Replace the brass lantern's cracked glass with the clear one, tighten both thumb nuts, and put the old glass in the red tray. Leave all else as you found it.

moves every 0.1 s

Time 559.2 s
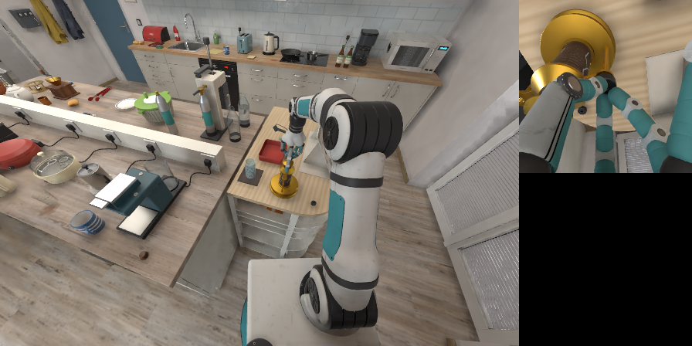C550 R537645410499600498599501513005t500489646i612464630m507508646r493508646l392465633e542543317

R501509498499447501500
R501509498499447501500m500500501
R501509499499446501500r503502501
R501509498500446502500m499501501
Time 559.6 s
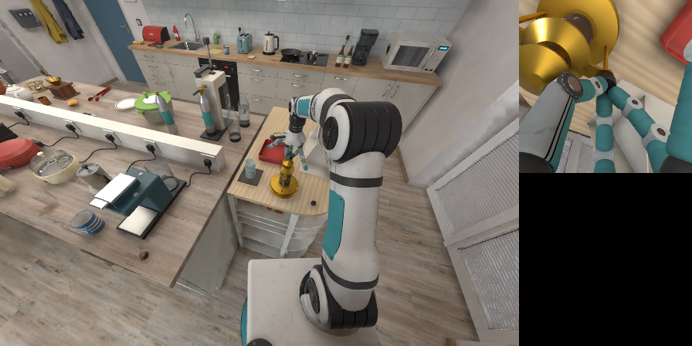C550 R537645410500600498560502580004t500490646i612464630m507507646r493507646l392465633e542544317

R501509498500447502500
R501509498499447501500r504504501
R501509498499447501500m499502501
R501509498499447501500r503505501
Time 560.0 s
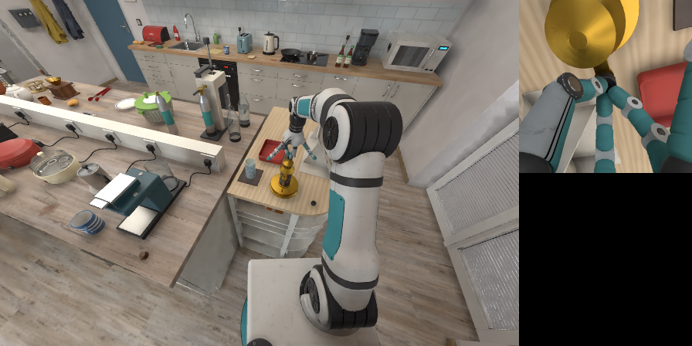C550 R537645410499600498486502599003t500490646i612464630m507507646r494506646l392465633e542544317

R501509497500446501500m498503501
R501509497500446501500r503506501
R501509498499447501500
R502509498499447501500
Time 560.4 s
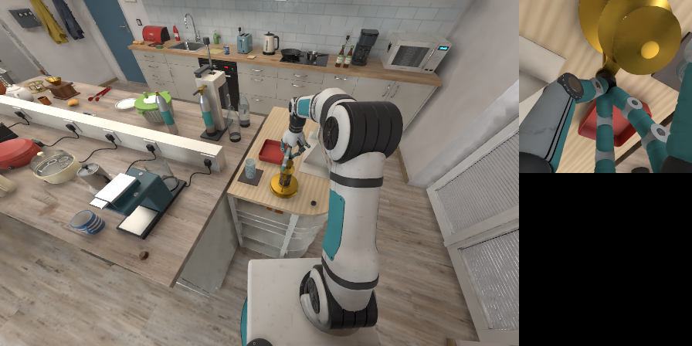C550 R537645410499600498420500560004t500490646i612464630m507508646r494507646l392465633e542543317

R502509498499446501500t500498501m498503502r501503501
R502509498500446501500r501502501
R501509498500447501500r501502501
R502509499500447501500r501502501
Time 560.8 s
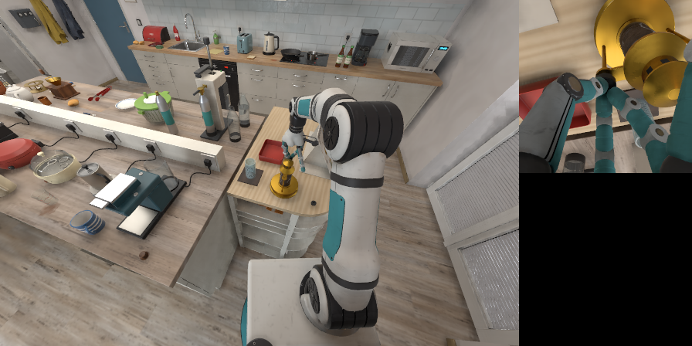C550 R537645410499600498400499494004t500490646i612464630m505508647r493507646l392465633e542543317

R502509499500447500500r501502500
R502509499500447500500t500497501m500503501
R502510499500446501500t500497502r501501500
R502509499500446501500m500504501
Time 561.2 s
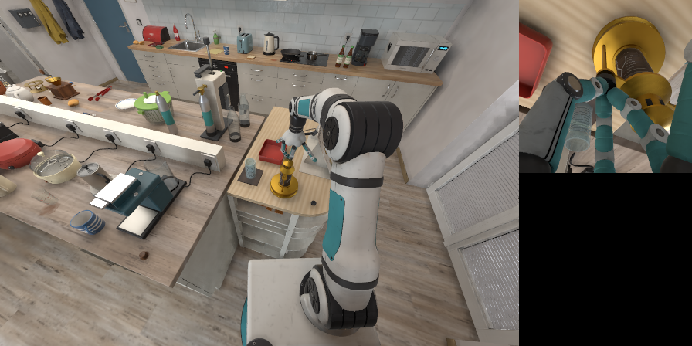C550 R537645410499600498442498419004t500491646i612464630m505509646r492508646l392465633e542543317

R501509499500448501500
R501505499500463501500
R501498499500483501500m501503502
R501496499t500495503m501502502r502501501
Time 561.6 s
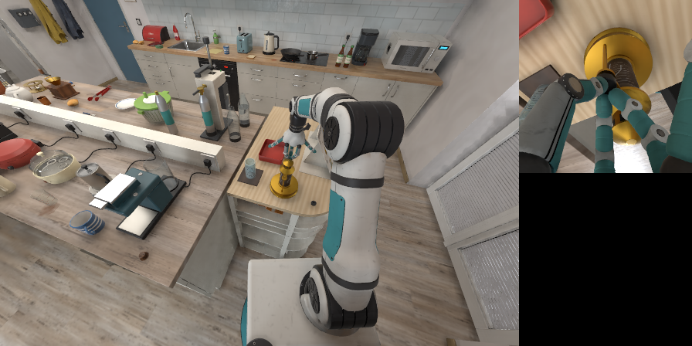C550 R537645409499600498481498402008t500489647i612464630m506511648r492508647l392465633e542543316

R501497499500499500500t500496502m500499500r502500500
R501498498t500501500
Rt500502498
Rt500503498
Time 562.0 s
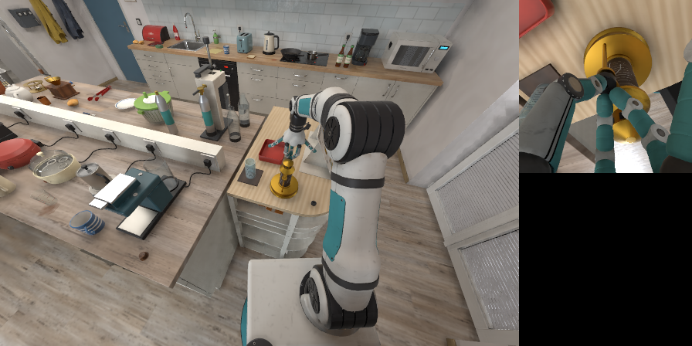C550 R537644409499600498482498402007t500488647i612464630m507510648r493508647l392465633e542543316

Rm499498499
R501499499500506500500
R501499499500526499500
R501499499500544499500
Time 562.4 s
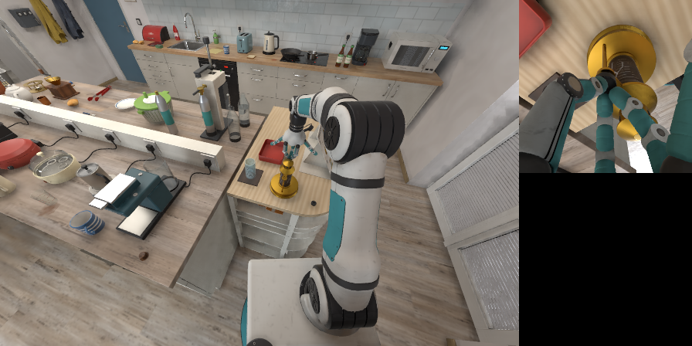C550 R537644409499600498457498410006t500489647i612464630m507509648r493508647l392465633e542543316

R501500499499551499500
R501500499499552499500
R501500499500552499500
R501499499500552499500
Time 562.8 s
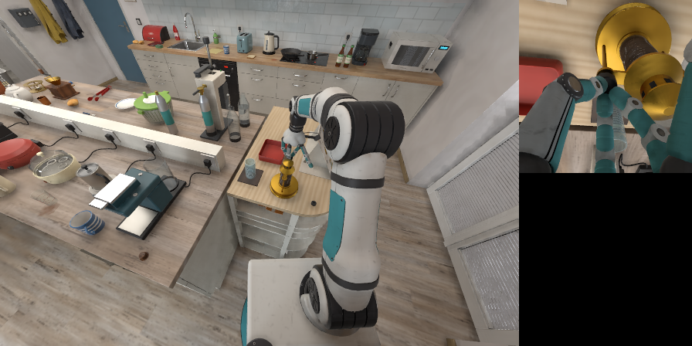C550 R537645409499600498405498468006t500489647i612464630m507509648r493508647l392465633e542543316

R501499499499552499500
R501499499499552499500
R501499499500551498500
R501499499500551498500
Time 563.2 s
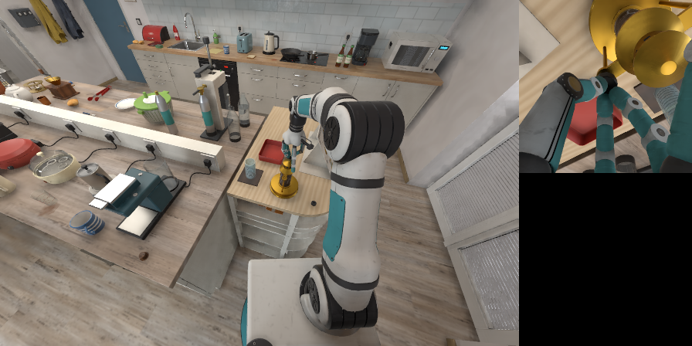C550 R537644409500600498410501544006t500489647i612464630m507509648r493508647l392465633e542543316

R501499499499552499500
R501499499499552499500
R501500499500552499500
R501500498500552499500
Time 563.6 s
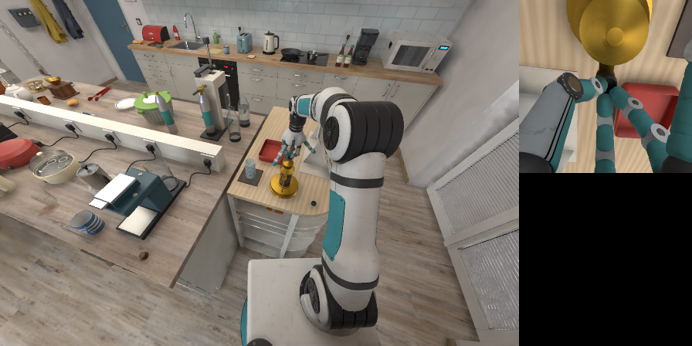C550 R537645409499600497469502595006t500489647i612464630m507509648r493508647l392465633e542543316

R501499498500552499500
R501499499500552499500
R501499499500551499500
R501499499499551499500
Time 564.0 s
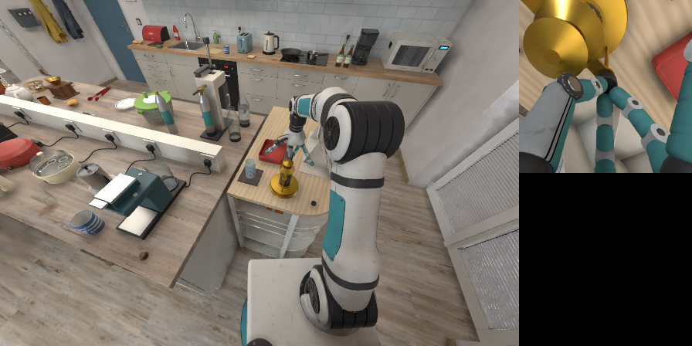C550 R537645409499600497545503589006t500489647i612464630m507509648r493508647l392465633e542543316

R501499499499552499500
R501499499500552499500
R501499499500552499500
R501499499500552499500
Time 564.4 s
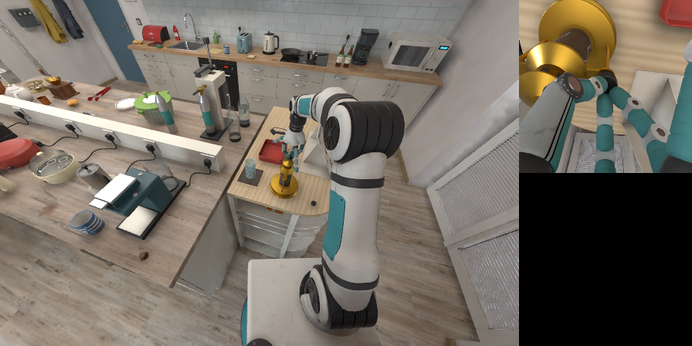C550 R537644409499600497592502539006t500489647i612464630m507509648r493508647l392465633e542543316

R501499499500552498500
R501499499499552498500
R501499499500551499500
R501499499500551499500
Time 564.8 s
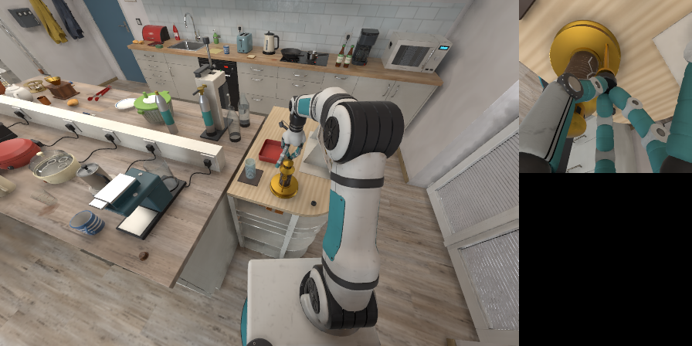C550 R537645409499600498589500454006t500489647i612464630m507509648r493508647l392465633e542543316

R501500498500550499500
R501505499500532499500
R501510499500509500500
R500510499500482501500
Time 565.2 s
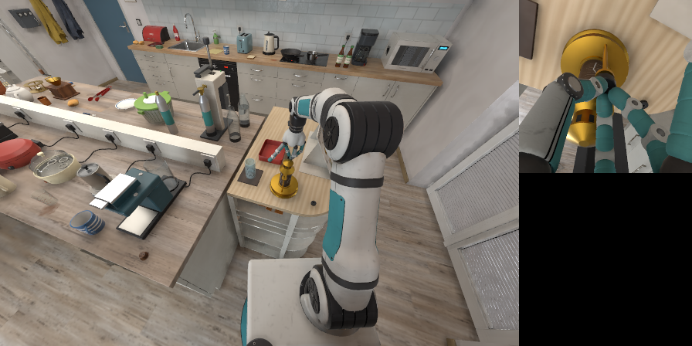C550 R537645410499600498568499427005t500490647i612464630m506509647r493508647l392465633e542543317

R500510499500460501500
R500510499500449501500
R500510499499447502500r502501500
R500510498499446502500
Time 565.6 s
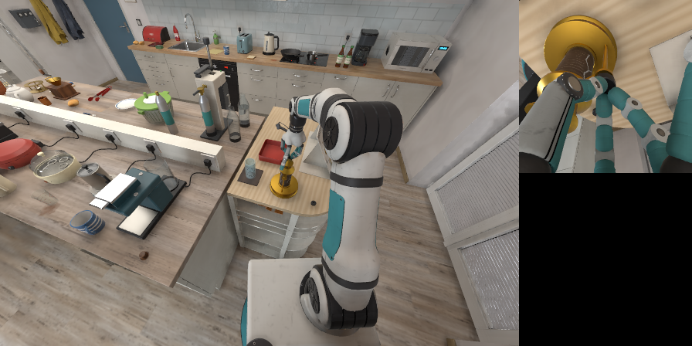C550 R537645410499600498600501491005t500489647i612464630m506508646r492508647l392465633e542544317

R500510498500446501500
R500510498500447501500r503502500
R500510498499447502500
R500510498499447502500
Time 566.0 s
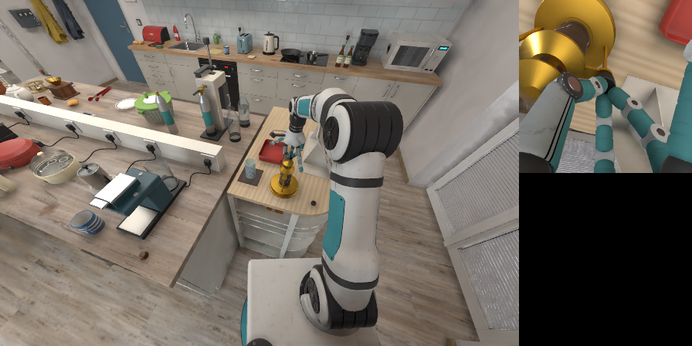C550 R537645410499600499576502565005t500490646i612464630m506508646r492507646l392465633e542543317

R500510497499447501500r504503500
R501510497499447501500m500501501
R501510497499446501500r504503501
R502509497499446501500r504503501
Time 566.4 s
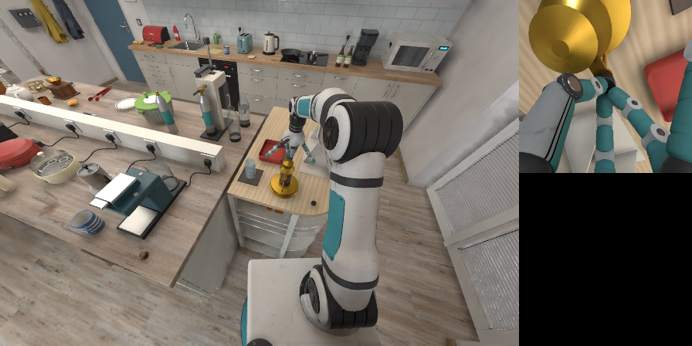C550 R537645410499600499507501600004t500490646i612464630m506508646r493507646l392465633e542543317

R502509497499447501500m500501501
R502510497499447501500t500499501r504504501
R501509497499447501500
R501509497499447501500m500502501r502504501
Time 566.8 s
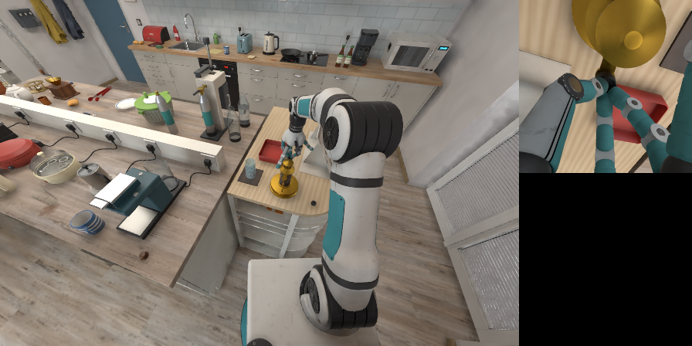C550 R536645410499600498434500575003t500491646i612464630m506508646r494507646l392465633e542543317

R502510497499447501500r500502501
R502510497500446501500t500498501
R502509498500446501500t500497501m500502501
R502509498499447500500
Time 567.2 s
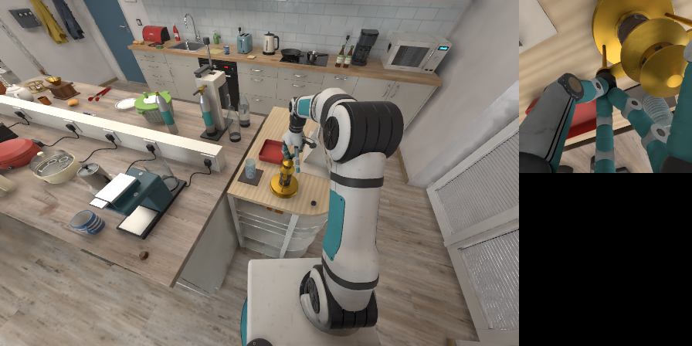C550 R536645410499600499400499506003t500491646i612464630m506508646r494507646l392465633e542543317

R502509498499447500500t500496502m501500501r500502501
R502509498500447501500r500503501
R502509499500447501500
R502509499500446501500r500502501
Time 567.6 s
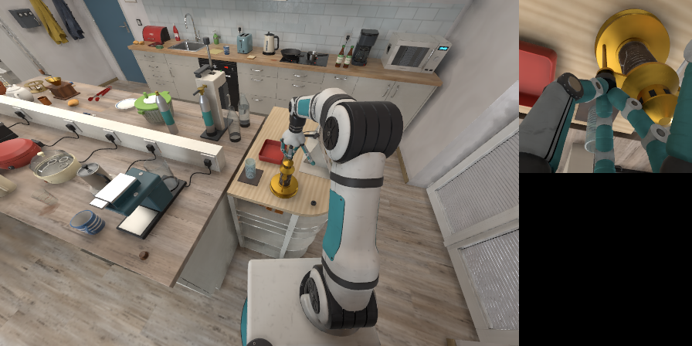C550 R536645410499600498426498433003t500491646i612464630m506508646r493507646l392465633e542543317

R502509499500446501500t500496503
R502509499500447501500t500495503
R502505499500461501500m502500501
R502499499499482500500t500494503
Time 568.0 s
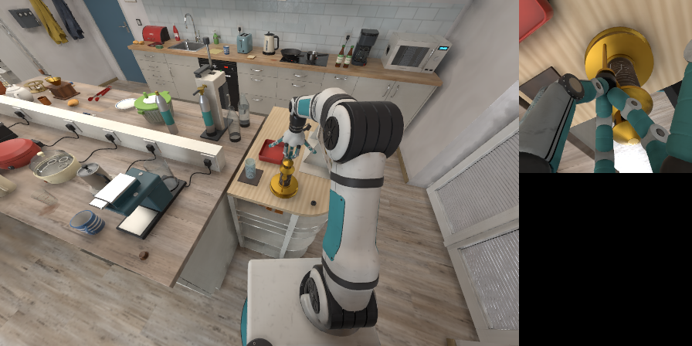C550 R537645409499600498480498402004t500491646i612464630m506508646r492508646l392465633e542543317

R501496499r500501500
Rt500495502
Rt500500499m499500500
Rt500503498r501500500
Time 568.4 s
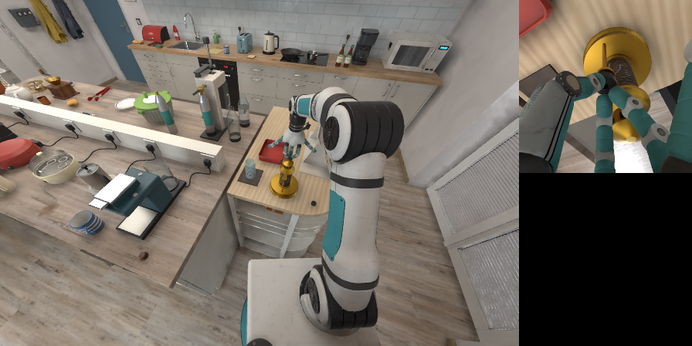C550 R537644409500600497481497402008t500486648i612464630m508508647r492508646l392465633e542543316

Rt500504498
hold
R501497499
R501490499m499500499
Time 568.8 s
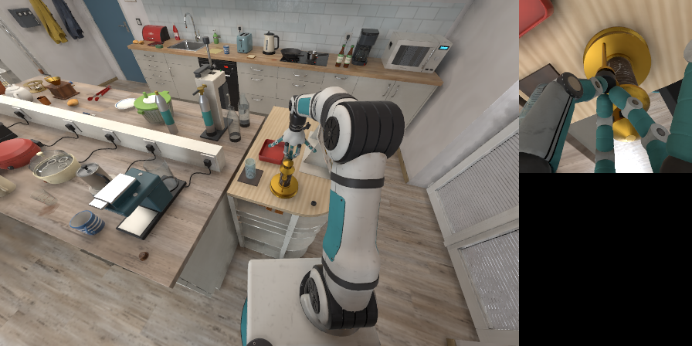C550 R537643409500600497481497402006t500489646i612464630m507509647r493508647l392465633e542543316

R501484499501504500500t500498500m500502499r500502500
R501488499500521500500t500494500m502505499r498505500
R501496499500537500500t500491500m504507500r496507500
R502500500500545499500t500489500m506509500r494509500
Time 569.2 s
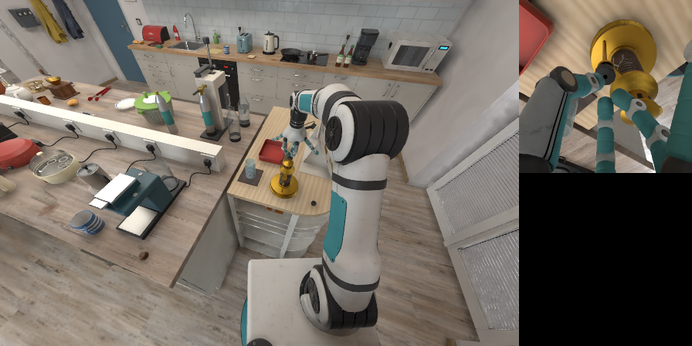C550 R537640409499600498446498416017t500483646i612464630m509513646r491513646l392465633e542542314

R502499499499546499500t500489500m507510500r493510500
R501499499499546499500t500492500
R501499499500546499500
R501499499500546499500
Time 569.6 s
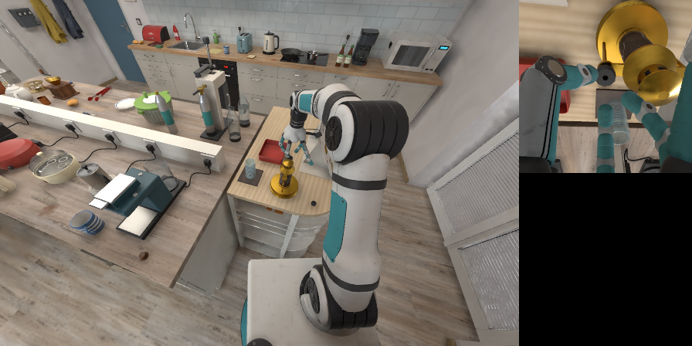C550 R537640409499600498404499471036t500474646i612464630m515521646r485521646l392465633e542542314

R501499498500546499500
R501500499499546499500
R501501499500541499500
R501509499501524499500
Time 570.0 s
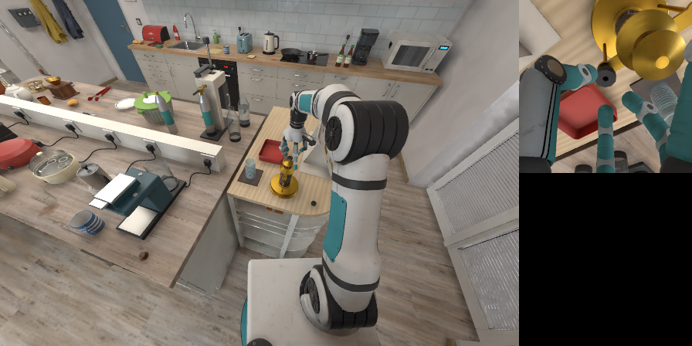C550 R537640409500600498406500533037t500473646i612464630m516522646r484522647l392465633e542542314

R500516498
R500519498501501500500
R501517499502500500500
R501510498
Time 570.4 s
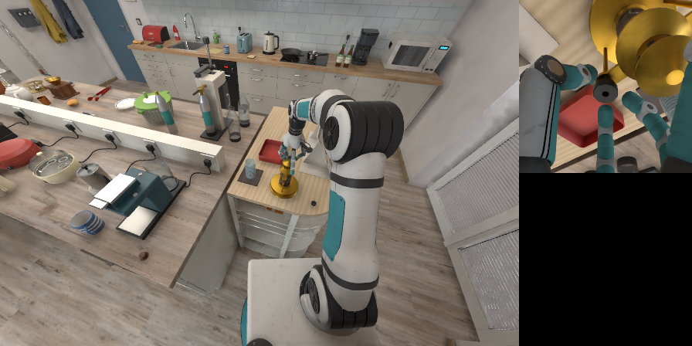C550 R537648409500600500407500536037t500473646i612464630m516522646r484522647l392465633e542543316

hold
hold
Rt500502500i501500499m499499500r501498500
Rt500505500m498497500r503496500
hold
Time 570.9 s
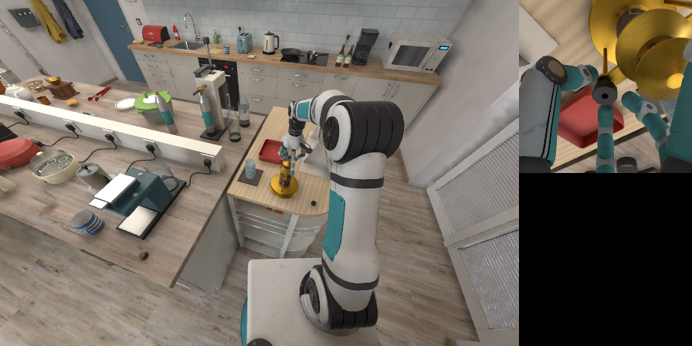C550 R537649409500600500407500536035t500475646i611464631m515521646r485520647l392465633e542543316

Rt500505500m498497500r503496500
Rt500505500i502499498m498497500r503496500
Rt500505500m498497500r503496500
Rt500505500m498497500r503496500
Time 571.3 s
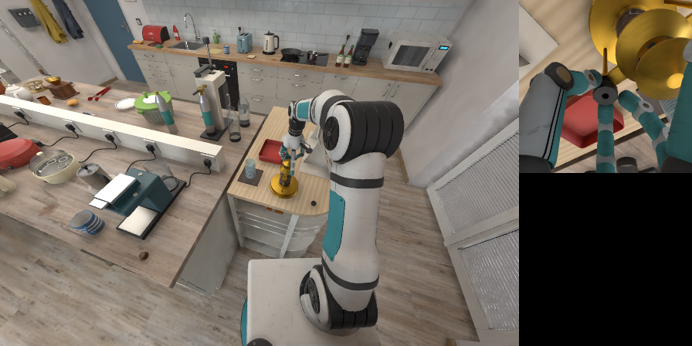C550 R537648409500600500407500536025t500481647i612464630m513518646r488517647l392465633e542543316

Rt500499500m498496501r500500499
Rm497496500
Rt500504498m499499499r502496498
Rt500508497i498501502m498498498r504494498l498499498
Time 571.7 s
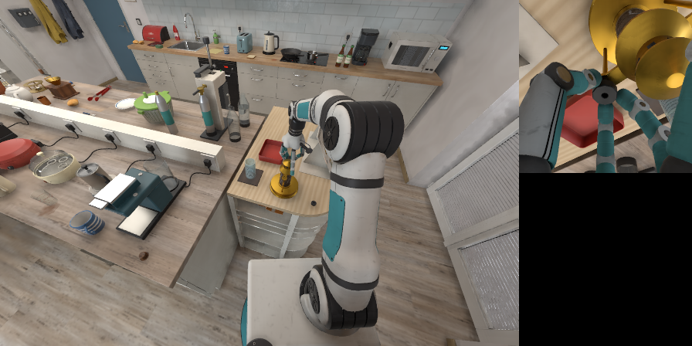C550 R537648409500600500407500536023t500480647i612464630m511515647r488516647l392465633e542543316

Ri496501503m499500498l500499500
Ri495502504m499498498r503495498l501500501
Rt500505498i496501504l501501501
Rl502501501
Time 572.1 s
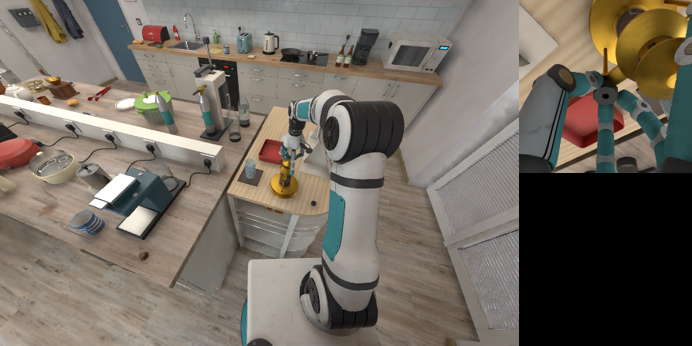C550 R537648409500600500407500536022t500482647i605466636m512516646r489516647l393465634e542543316

Ri501500499l502501501
Rl502501501
R501499499500498500500i498501502m498497499l505502504
R501499499500493500500i496501503l506502504
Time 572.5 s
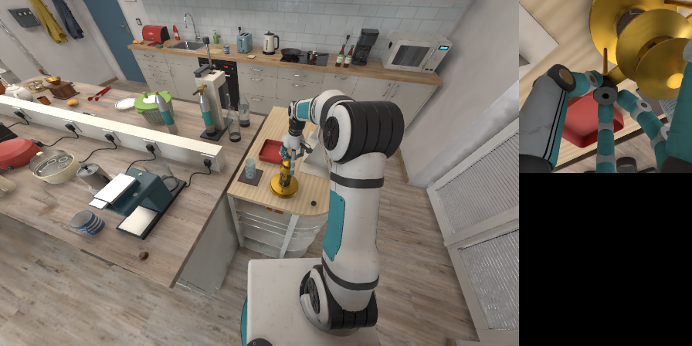C550 R537648409500600500406500535022t500482647i606466636m512516646r489516647l396466636e542543316

R501499499500487500500t500506497l506502504
R501499499500484500500i499500501
R501499499500484500500i499500501m498497498r503494497l503501502
R501498499500485500500t500507497i498500501l503501502
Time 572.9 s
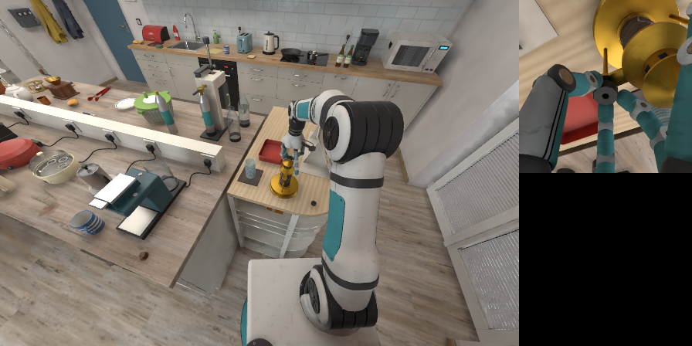C550 R537648409500600500401500514022t500482647i603466638m512516646r489516647l402468640e542543316

R501496499500488500500i499500500l504501502
R501494499500493500500
R501492499i498501501
Ri495502503l501500501
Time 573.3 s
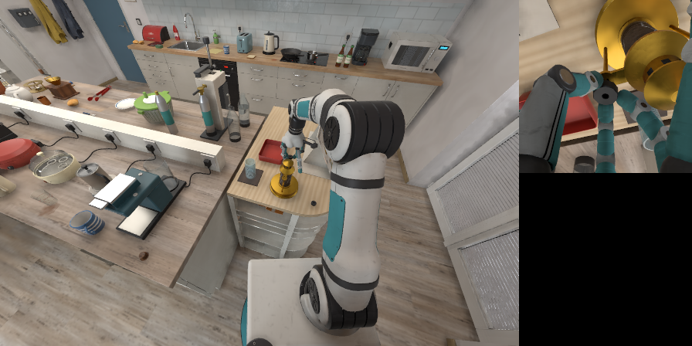C550 R537646409500600500400500502022t500482647i601467638m512516646r489516647l406469642e542543315

Ri494502504
hold
R501499499i496502502
R501496499
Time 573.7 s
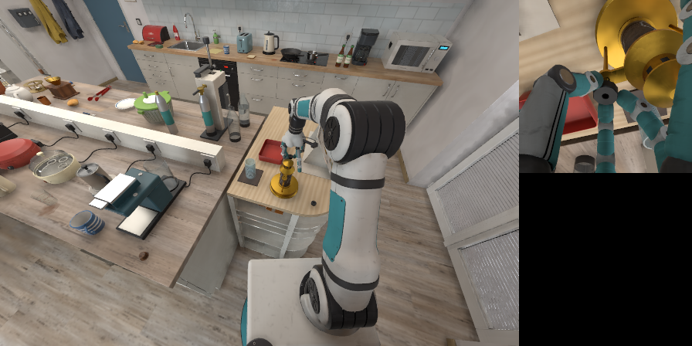C550 R537646409500600500400500502022t500482647i595469642m512516646r489516647l406469643e542543315

R501485499501500500500
R502472498503501500500
R506463496509502499500
R514460492514502498500
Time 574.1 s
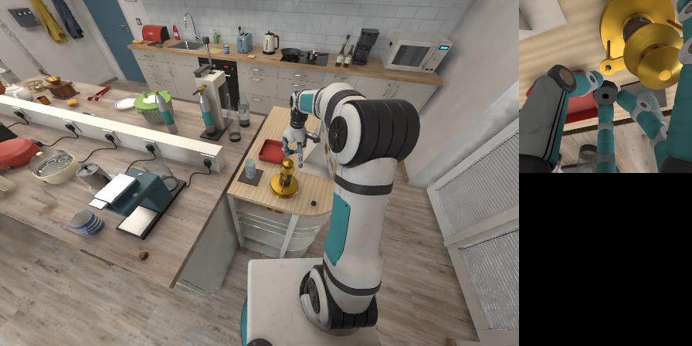C550 R538636408501600506400501503022t500482647i593470643m512516646r489516647l406469643e542538308

R526464488517503498500
R537472484518504498500
R546483482517503498500
R550493481516503498500
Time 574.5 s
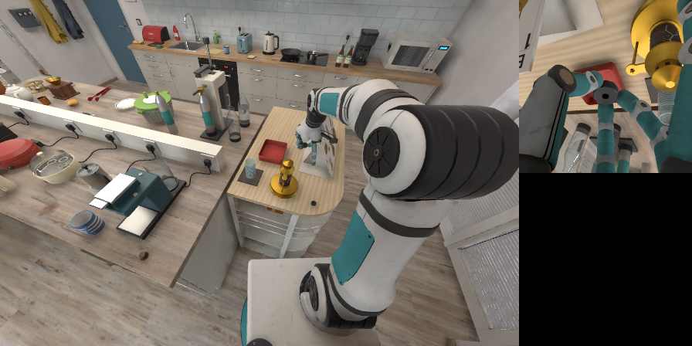C550 R552624404505595532400502508022t500482647i593470643m512516646r489516647l406469643e545530288

R550502481512503498500
R549510481507503499500
R548518483500503500500
R545524484494503501500
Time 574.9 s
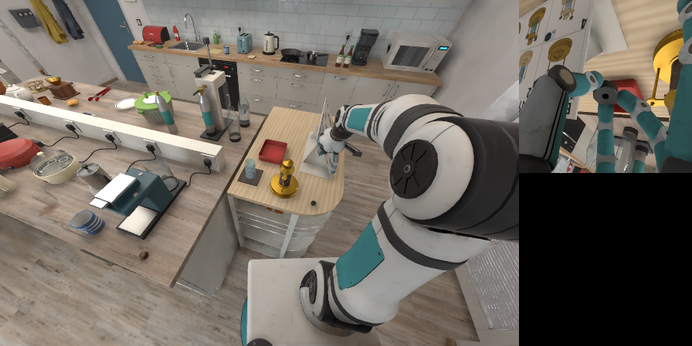C550 R574628396507591542401502513022t500482647i593470643m512516646r489516647l406469643e548529280

R542529486491502501500
R538534487490502501500
R532539489490503502500
R526544491490503502500
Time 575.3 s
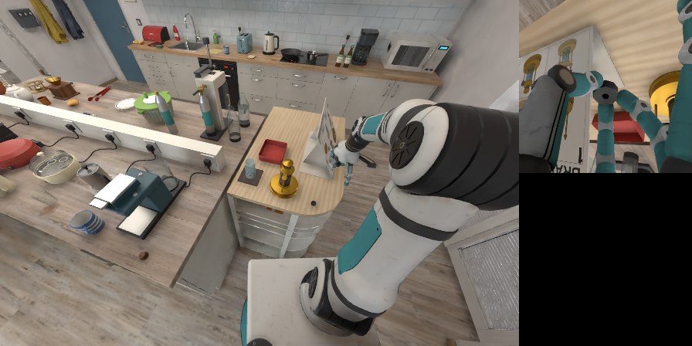C550 R590643390505596528401501516022t500482647i593470643m512516646r489516647l406469643e554532291

R520548493491502502500
R515550495491502502500
R511550496492502501500
R507550497493502501500
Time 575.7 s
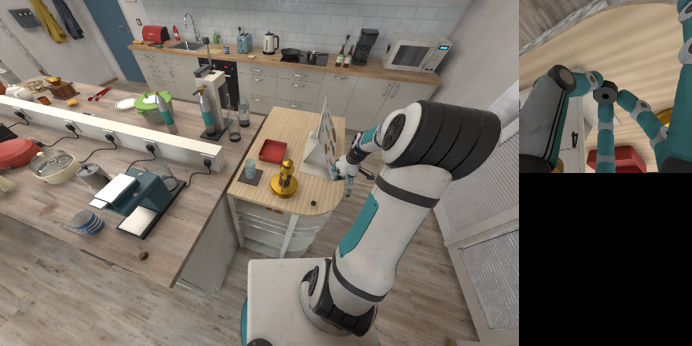C550 R597662388503599516402500518022t500482647i593470643m512516646r489516647l406469643e562539306

R504545498494501501500
R502538498495501501500
R501528499497501500500
R500519499
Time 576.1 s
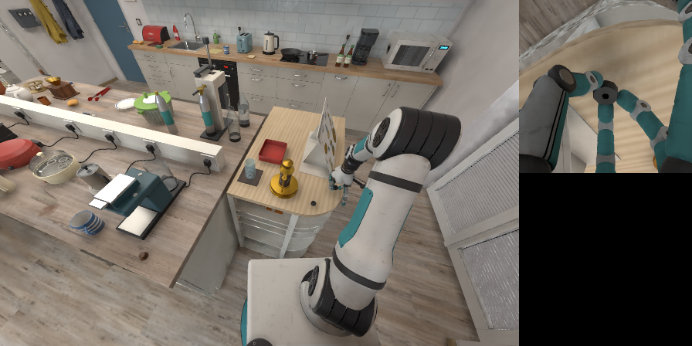C550 R598683387502600506402500520022t500482647i593470643m512516646r489516647l406469643e567548317

R499512499500500500500
R499509499
R500505499
hold
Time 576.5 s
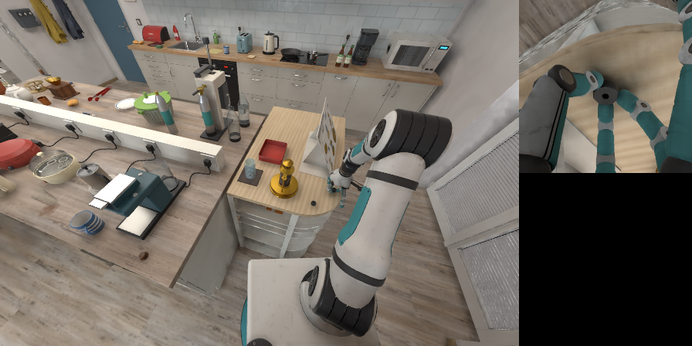C550 R598687387502600506402500520022t500482647i593470643m512516646r489516647l406469643e569550320

hold
hold
Rm497497498l501500500
Rt500503499m499499499r501497499
